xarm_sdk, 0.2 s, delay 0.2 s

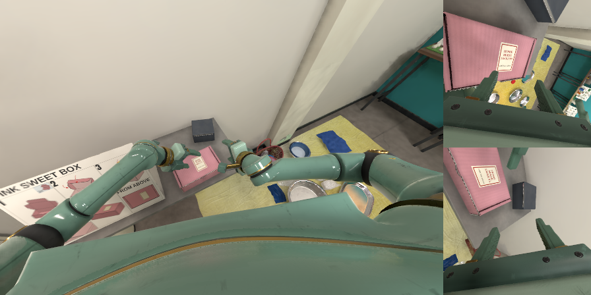R 379 -79 1024, 74 26 -62, 59 22 78, 69. L 389 74 974, 23 -58 -78, 28 -73 62, 70. Base. Head -10 58. Camera 81 7 1530, 53 -10 -84, -17 -98 1
right.set_servo_cartesian([378.8, -78.8, 1023.8, 128.7, 0.4, 109.7])
right.set_gripper_position(537)
left.set_servo_cartesian([388.7, 74.0, 973.6, 141.3, -0.3, 20.8])
left.set_gripper_position(539)
base.move(0.0, 0.0, 0.0)
head.move(-10.0, 57.9)

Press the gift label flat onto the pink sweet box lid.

right.set_servo_cartesian([378.5, -78.8, 1023.8, 128.7, 0.4, 109.7])
left.set_servo_cartesian([387.0, 100.4, 1014.4, 141.3, -0.1, 20.6])
base.move(0.0, -0.1, 0.0)
head.move(-9.9, 57.9)
